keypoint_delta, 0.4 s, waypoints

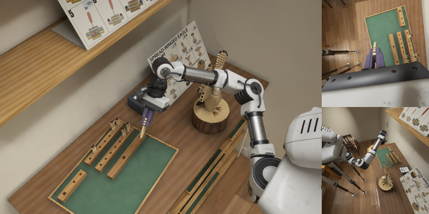R -67 968 713, -29 86 -41, -83 -2 55, 6. Base. Camera 2209, -1 78 63, 100 1 0

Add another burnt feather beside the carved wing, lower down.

R546449485481482481492483474 B500500500
